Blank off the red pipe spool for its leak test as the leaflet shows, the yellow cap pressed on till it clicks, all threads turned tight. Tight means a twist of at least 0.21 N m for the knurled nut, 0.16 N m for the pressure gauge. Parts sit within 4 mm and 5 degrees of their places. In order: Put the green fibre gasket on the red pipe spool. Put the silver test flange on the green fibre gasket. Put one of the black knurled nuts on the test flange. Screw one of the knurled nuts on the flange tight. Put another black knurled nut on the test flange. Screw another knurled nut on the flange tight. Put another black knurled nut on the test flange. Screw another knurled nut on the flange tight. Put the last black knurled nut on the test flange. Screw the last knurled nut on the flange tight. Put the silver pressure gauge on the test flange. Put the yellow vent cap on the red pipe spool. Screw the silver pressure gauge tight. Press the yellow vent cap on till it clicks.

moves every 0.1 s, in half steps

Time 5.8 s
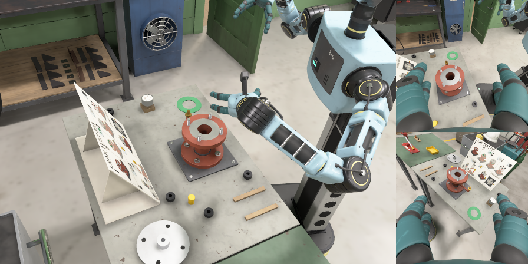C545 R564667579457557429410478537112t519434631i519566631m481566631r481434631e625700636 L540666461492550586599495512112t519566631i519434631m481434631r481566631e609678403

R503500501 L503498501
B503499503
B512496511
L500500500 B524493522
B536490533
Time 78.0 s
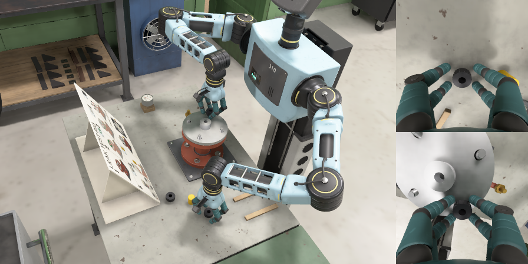C545 R528721507500600501431499572022t518481631i519519631m481519631r481481631e488669572 L527760424500600500422500562037t518526631i519473631m481473631r481526631e596685397

R501500502500354500500
R501500502500352500500
R502500503500352500500
R501500502500352500500
R501498502500352500500
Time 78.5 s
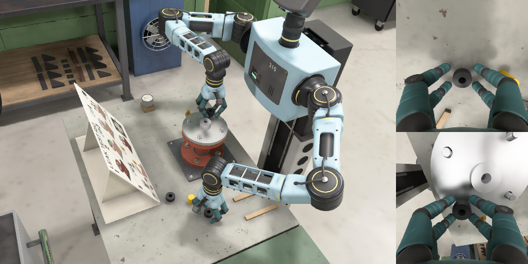C545 R528722507500600500403500478022t518481631i519519631m481519631r481481631e487670572 L527760424500600500422500562037t518526631i519473631m481473631r481526631e596685397

R501500502500352500500
R501498502500352500500
R502500503500352500500
R502498503500352500500
R502500503500352500500e500500500
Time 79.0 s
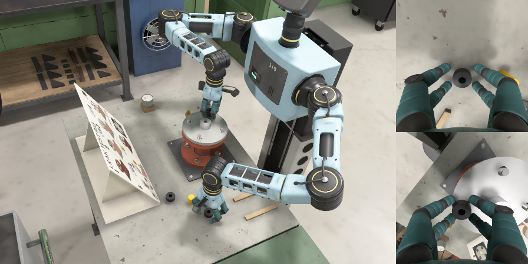C545 R528721508500600500480500402022t518481631i519519631m481519631r481481631e487671572 L527760424500600500422500562037t518526631i519473631m481473631r481526631e596685397

R501500502500360500500
R501500502500400500500
R501498502500444500500
hold
hold
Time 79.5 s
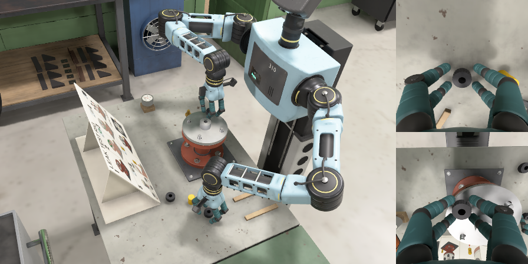C545 R528721508500600500543500410022t518481631i519519631m481519631r481481631e488671572 L527760424500600500422500562037t518526631i519473631m481473631r481526631e596685397

hold
hold
R501500502500504500500t500506500i500494500m500495500r500505500
R501500502500512500500
R501500502500530500500t500506500i500494500m500495500r500505500
R503500501500554500500t500505500i500494500m500495500r500505500
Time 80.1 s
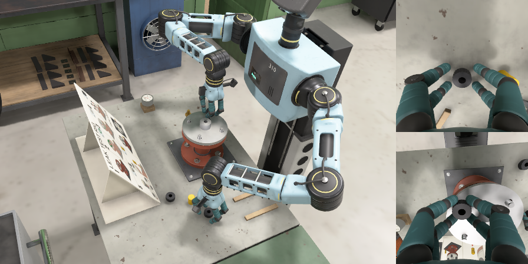C545 R528722508500600500536500407011t518486632i519514631m481515631r481486631e487671572 L527760424500600500422500562037t518526631i519473631m481473631r481526631e596685397

R503500501500588500500t500501499m500495500r500505500
R503500501500620500500t500504498i500496498m500496499r500504499
R501500502500642500500t500510496i500489495m500489495r500511495e501492502
R501500502500652500500t500514495i500484492m500484492r500516492
R501498502500654500500t500512495i500484492m500484492r500516492
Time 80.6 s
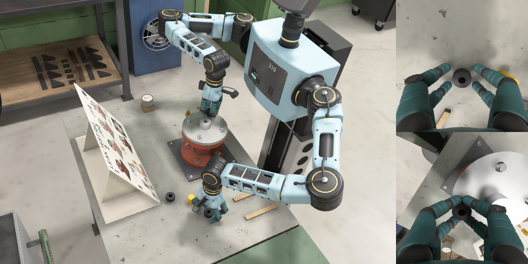C545 R528722508500600500451500413000t519493630i519508630m481509629r481491630e487670572 L527760424500600500422500562037t518526631i519473631m481473631r481526631e596685397

R503498501498654501500m500486494
R503498501498654501500t499508497i500487494m500488495r500513494
R503498501498654501500t499507498i500488495m500490496r500512495
R503498501500654500500t499506497i500489495r500511495e500494500
R503498501500654500500t499505498i500490496m500492497r500510496
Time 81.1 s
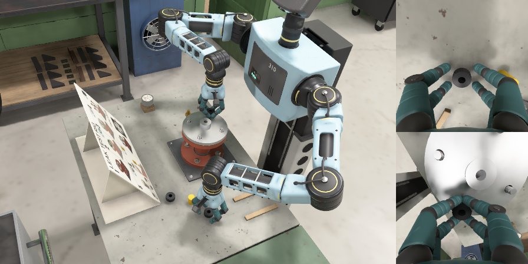C545 R528722508500600500400500491000t519493630i519508630m481509630r481491630e487670572 L527760424500600500422500562037t518526631i519473631m481473631r481526631e596685397

R503498501500654500500t499503498i500493497m500494497r500507497
R503498501500654500500t499502499i500495498m500496498r500505498
R503498501500656500500t499501500i500496499m500497499r500504499e502488499
R503498501501656502500
R503498501501656502500t500502499i500494498m500495498r500505498
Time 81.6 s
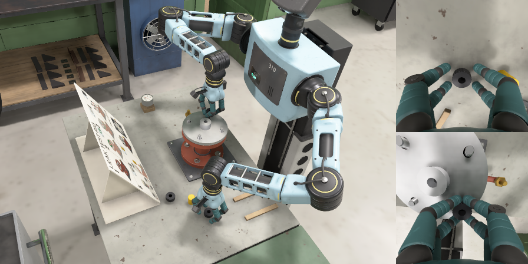C545 R528722508500600500455500590000t519492630i519509631m481510630r481491630e488668572 L527760424500600500422500562037t518526631i519473631m481473631r481526631e596685397

R503498501501654502500i500495498m500496498r500504498
R503500501498654501500t500501500i500497499m500497499r500502499
R503498501498654501500t499500500i500498499m500498500
R503498501498654501500
R503500501500654500500t499500500i500498499m500499500r500501500
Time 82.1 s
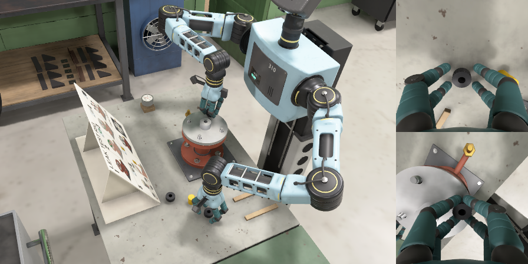C545 R528722508500600500558500581001t519492630i519509631m481510631r481491630e488667572 L527760424500600500422500562037t518526631i519473631m481473631r481526631e596685397

R503500501500654500500t499500500i500499500
R503500501500654500500t499499500r500501500e500490500
R503500501500654500500m500501500r500500499
R502500499500654500500
R502500499500656500500
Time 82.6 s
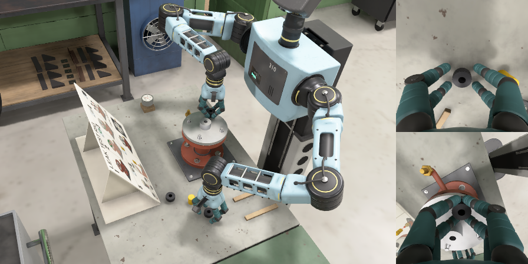C545 R528722508500600500599500487001t519491631i519508631m481510631r481490630e488666572 L527760424500600500422500562037t518526631i519473631m481473631r481526631e596685397

R500500500500648500500t500502500i500498499m500498499r500503499
R500498500500606500500t500504499i500494498m500494498r500507498
R500498500500560500500t500505498i500493497m500493497r500508497
Rt499503499i500494498m500494498r500506498
Rt499502499i500496498m500497499r500504498
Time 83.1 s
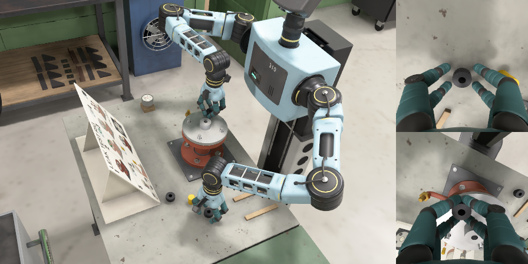C545 R528722508500600501575500434000t519492631i519508631m481509630r481490630e488665572 L527760424500600500422500562037t518526631i519473631m481473631r481526631e596685397

Rt499501500i500498499m500498500r500503499
Rt499500499i500499499m500499499r500502499
R501498502500494500500t499499500i500500499m500500499r500501500 Lt500496500i500505500m500505500r500494500
R501500502500488500500t499496500i500504500m500503500r500497500
R501498502500462500500t500491501i500509501m500507501r500493501 Lt500496500i500505500m500505500
R503498501500420500500t500490501i500510501m500509501r500492500e501498497 Lt500496500i500505500m500505500r500494500
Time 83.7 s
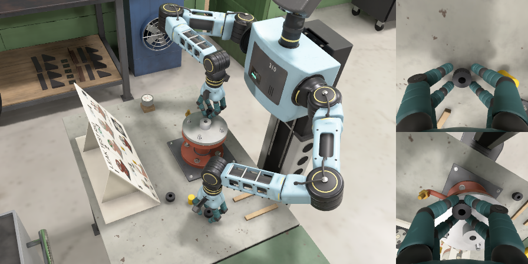C545 R528722507500600501582500443011t519486631i519513631m481514631r481486631e488666572 L527760424500600500422500562028t518522631i519478631m481478631r481521631e596685397

R503498501500384500500t500492500i500509500m500508500r500492500 Lt500496500i500505500m500505500r500494500
R501500502500362500500i500505500m500505500 Lt500496500i500505500m500505500r500494500
R501500502500354500500t500499500i500502500m500502500r500498500 Lt500496500i500505500m500505500r500494500
R501500502500352500500 Lt500496500i500505500m500505500r500494500
R502500503500352500500t500501500 Lt500496500i500505500m500505500r500494500
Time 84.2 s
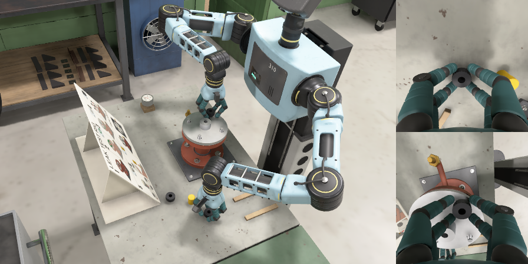C545 R528722507500600501597500525023t519480631i519520631m481520631r481480631e488666572 L527760424500600500422500562016t518517631i519485631m481484631r481514632e596685397

R502500503500352500500 Lt500496500i500505500m500505500r500494499
R502500503500352500500e499504503 Lt500496500i500505500m500505500r500494499
R501500502500352500500 Lt500496500i500505500m500505500r500494499
R501498502500352500500 Lt500496501i500506500m500506500r500494500
R501498502500352500500 Lt500495500i500506499m500506499
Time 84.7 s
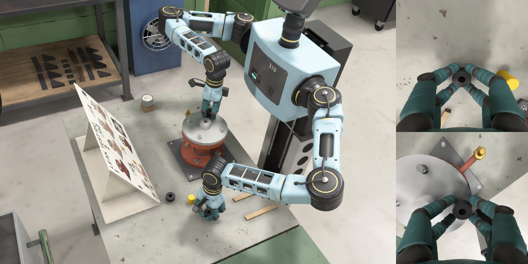C545 R528722507500600500517500598022t519481631i519520631m481520631r481481631e488668572 L527760424500600500422500562007t518511632i519488632m481489632r481509632e596685397

R501498502500354500500 Lt500494500i500507499m500507499
R501500502500354500500 Li500506498m500505498r500496498
R501500502500352500500e499502503 Lt500493497i500511496m500511496r500488495
R501500502500352500500 Lt500489494i500518491m500518491r500481491
R501500502500352500500 L501494502t500486493i500522489m500522489r500477489
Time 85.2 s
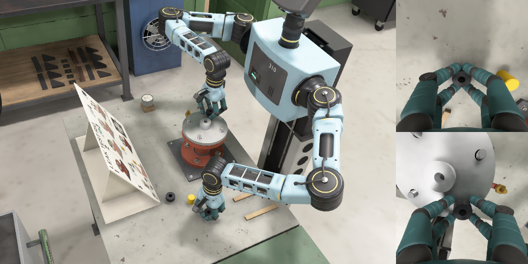C545 R528722507499600500424499565022t519481631i519520631m481520631r481481631e488669572 L527760424500600500422500562000t519507631i519491632m481492632r481507632e596685397

R501500502502352499500 L501484502r500479489
R502500503502352499500 L501470502498500504500t499489495
R502498503500352500500 L502458503495500508500
R502498503499352498500 L504452502490500518500
R501498502499352498500e501502502 L505454504484500531500
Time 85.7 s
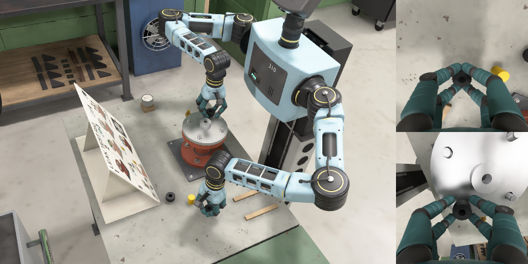C545 R528722507500600500406500467022t519481631i519520631m481520631r481481631e487670572 L527754424494600497422497562000t520506630i519492631m481494631r481506632e598683397

R501500502502352499500 L507458503480500540500
R501500502500352500500 L507464503479500543500
R501500502500352500500 L505468504482500537500
R501500502500352500500 L503472505487500529500
R501500502500352500500 L500480504491500520500
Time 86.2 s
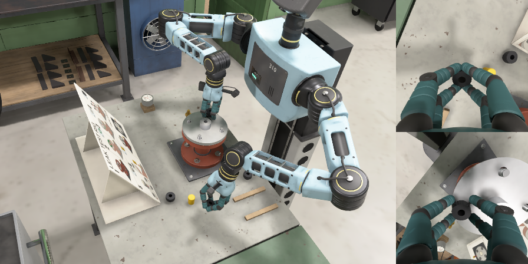C545 R528722507500600500481500402022t519481631i519520631m481520631r481481631e487671572 L527747424469594485424485563000t520506630i519492631m481494631r481506632e609681395

R501500502500352500500e499498498 L502488503
R502500503500378500500
R502498503500422500500
hold
R501498502
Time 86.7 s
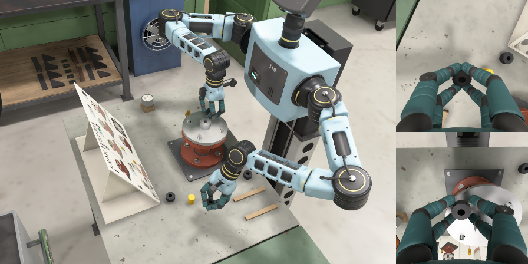C545 R528722507500600500544500410022t519481631i519520631m481520631r481481631e487671572 L527746424466593483424484563000t520506630i519492631m481494631r481506632e611680396

L501498502
hold
Rt500505500i500495500m500495500r500505500
R501500502500504500500
R502500503500512500500t500505500i500495500
R502500503500530500500t500505500i500495500m500495500r500505500
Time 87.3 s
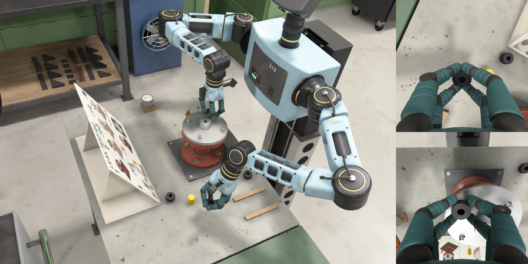C545 R528722507500600500543500410014t519485631i519515631m481516631r481485631e487671572 L527746424466593483424484563000t520506630i519492631m481494631r481506632e611680396

R502500503500554500500t500501500i500495500m500495500r500505500
R501500502500588500500t500499500
R501500502500620500500t500504498i500495498m500496498r500504498
R501500502500640500500t500510496i500489495m500488495r500511495
R502498503500650500500t500514495i500483492m500483492r500516492
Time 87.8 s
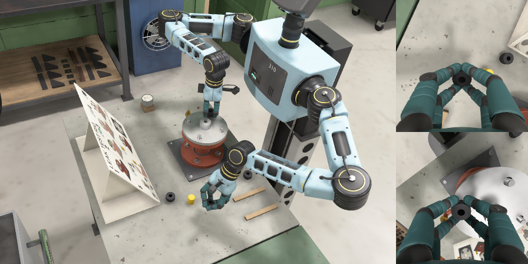C545 R527722507500600500492500400006t519487631i519510631m481511630r481489630e487671572 L527746424466593483424484563000t520506630i519492631m481494631r481506632e611680395

R502498503498654501500m500486493e501494502
R504498502499656503500
R503498501499656503500m500487494r500514493
R503498501500654500500
R503498501500654500500t499508497e500494500
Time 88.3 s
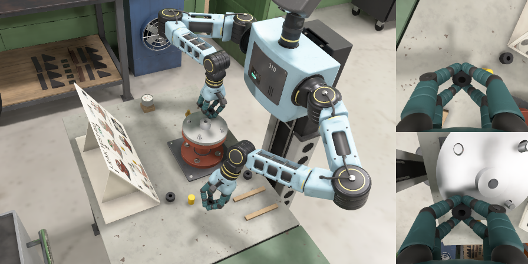C545 R527722508499600501408500460000t520493629i519507630m481507629r481492630e487670572 L527746424466593483424484563000t520506630i519492631m481494631r481506632e611680396

R503498501498654501500
R503498501498654501500
R503498501498654501500
R503498501500654500500t499506497i500488494m500489495r500512495e499490503
R503498501500656500500t499505498i500489495m500491496r500510496
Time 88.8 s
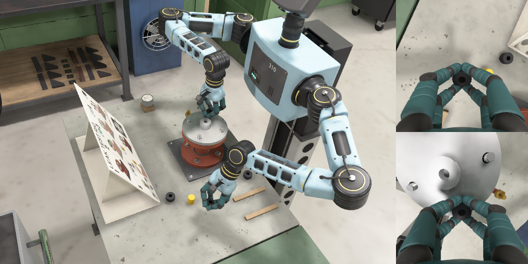C545 R528722508500600500429500570000t519493629i519508630m481507629r481492630e488669572 L527746424466593483424484563000t520506630i519492631m481494631r481506632e611680396

R503498501500656500500i500490495r500509496
R503498501500656500500t499504498i500491496m500492496r500509496
R502498499500654500500m500493497r500508497
R502498499501654502500t499504499i500492497r500507497
R502498499501654502500m500493497
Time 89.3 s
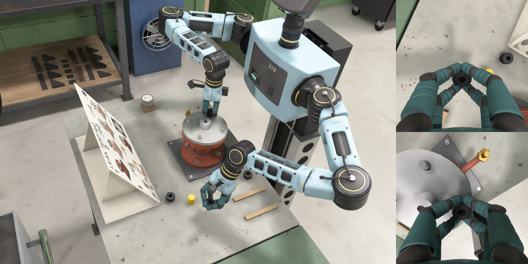C545 R528722508500600500529500596000t519493630i519508630m481508630r481492630e488668572 L527746424466593483424484563000t520506630i519492631m481494631r481506632e611681395

R503498501501654502500
R503498501498654501500t499503499i500492497m500493498e502488499
R503498501498656501500t499502499i500495498m500495498r500504498
R503498501498656501500i500497499m500497499r500502499
R503498501500656500500t500502499i500501500m500497499r500499500
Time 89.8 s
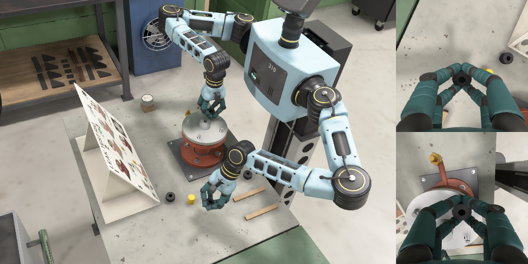C545 R528722508499600500598501520000t519490631i519506630m481510630r481494629e488666572 L527746424466593483424484563000t520506630i519492631m481494631r481506632e611680395

R500498500500656500500i500502501m500498499r500497501
R500498500500650500500t500503499i500504501r500495502
R503498501500472500500m500496499
Ri500506502
hold
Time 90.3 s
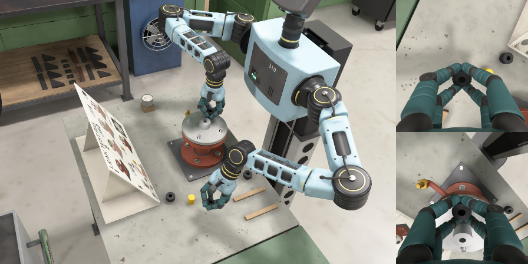C545 R528722508500600500597501474000t519490631i519506630m481510631r481493630e488666572 L527746424466593483424484563000t520506630i519492631m481494631r481506632e611680396

R501500502t499503499r500498501
Rt499501499i500498499r500502499
Rt499500500i500499500m500499500r500502500
R501500502500498500500m500500499r500501500 L500496507500496500500
R501500502500496500500t499495500i500504500m500505500r500496500 L496484521506486501500
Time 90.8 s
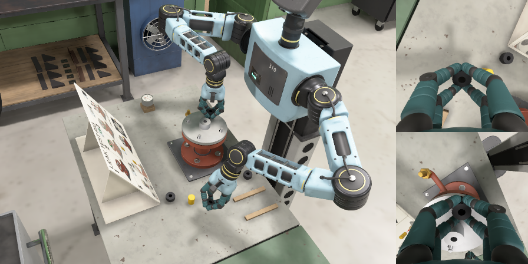C545 R528722508500600500600500490001t519491630i519509631m481509630r481491631e488667572 L527746424466593483424484563000t520506630i519492631m481494631r481506632e610680395

R501494502500494500500t499489501i500511501m500511501r500490501 L493472539513470502500
R501474502t499486501i500514501m500514501r500486501 L489456563524446504500
R500448507498496501500t500488500i500514500m500512500r500487500 L486446577535424507500
R495422522498494504500t500494500m500507500r500492500 L486440584543408513500
R480412540498488504500i500503500m500503500r500497500 L486440584548400517500
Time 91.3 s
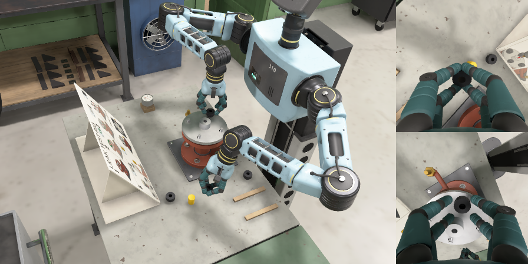C545 R527716508499600500600501494031t519476631i519523631m481523631r481477631e488664573 L525738436468594487408473526000t520506630i519492631m481494631r481506632e602682396

R451424558499482506500 L486442581550396521500
R425448572501476502500t500501500 L485444579551394518500e450508510
R407476582502474499500 L484446578551392514500e440508513
R403498590504470495500 L484446578550390505500e428508516
R404516596504468495500 L485448579546390495500e409508528
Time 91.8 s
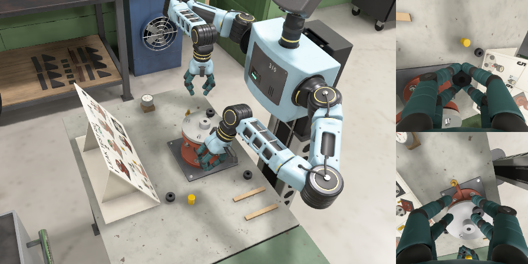C545 R513706522499600499600501510031t518477631i519524631m481524631r481476631e493663595 L522726452465593495422467447000t520506630i519492631m481494631r481506632e591684398

R406526595503466501500 L485448579543390483500
R403534583497468511500 L484448580536390471500
R398538567495470522500 L481448584530394461500e375464560
R389540549491472536500 L481450591521400457500e377428568
R386540537491474543500 L482460589513412459500e397402565
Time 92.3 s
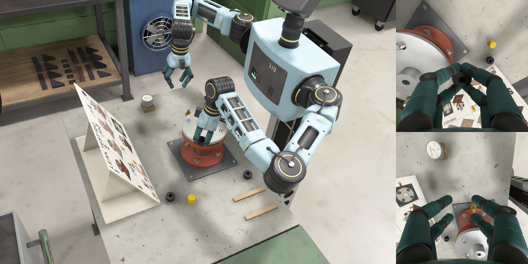C545 R493712537492600496595509531030t518477631i519524631m481524631r481476631e504669615 L518716469487599499479496402000t520506630i519492631m481494631r481506632e568680408

R389544530492476547500 L488486568508436471500e431422552
R402544527493478546500 L494508544504460483500e464458529
R427542523497482537500 L500518519e485486514
R455534518500486526500 L503514505502492499500
R478522511500492516500 L502506499
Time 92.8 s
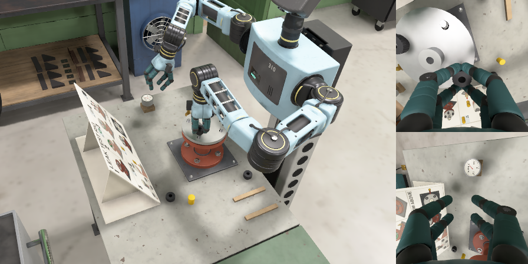C545 R473721542467594489583534543030t518477631i519523631m481524631r481476631e512671622 L517716478501600499508499400000t520506630i519492631m481494631r481506632e559671415

hold
L502500499
hold
hold
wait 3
R504498495 L505498497
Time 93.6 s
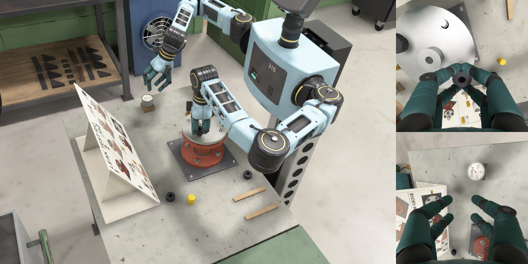C545 R472722543464593488581537545030t518477631i519523631m481524631r481476631e513672623 L517717478500600500509500400000t520506630i519492631m481494631r481506632e559671415

hold
hold
hold
hold
L503500501
L503500501500494500500
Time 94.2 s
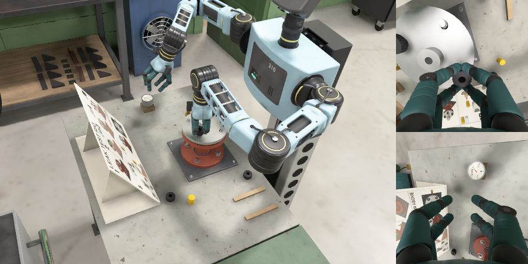C545 R472722543464593488581537545030t518477631i519523631m481524631r481476631e512672623 L517717478500600500509500400000t520506630i519492631m481494631r481506632e559671415

L503502501500488500500
L504502500500484500500
L504504500500482500500
L504506500
L504510500
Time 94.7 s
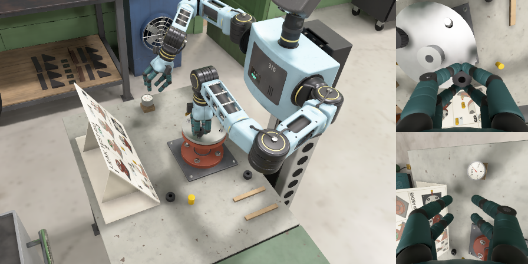C545 R472722543464593488581537545030t518477631i519523631m481524631r481476631e512672623 L517718478500600500519500402000t520506630i519492631m481494631r481506632e559671415

L504512500
L503514501
L502514499
L502512499
hold
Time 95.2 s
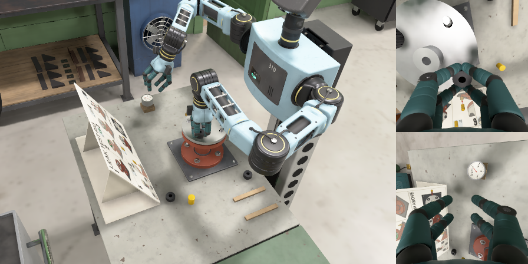C545 R472722543464593488581537545030t518477631i519523631m481524631r481476631e512672623 L517720478500600500519500402000t520506630i519492631m481494631r481506632e559672415

L503498501
hold
hold
hold
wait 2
L503500501500522500500
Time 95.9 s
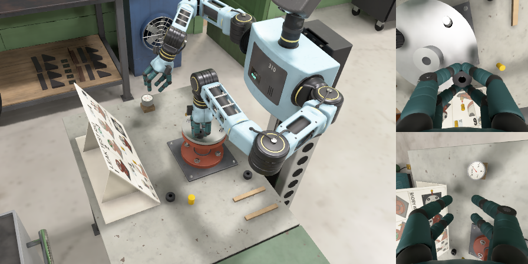C545 R472722542464593488581537545030t518477631i519523631m481524631r481476631e512672623 L517720478500600500519500402000t520506630i519492631m481495631r481506632e559672415

L503500501500548500500t499494497i500514494m500512494r500487493
L503500501500588500500t499500499i500505497m500502498r500497497
L503500501500620500500t499504501i500499500m500496500r500503499
L502500499500640500500i500498499m500495500r500503499
L502500499500650500500t498503501
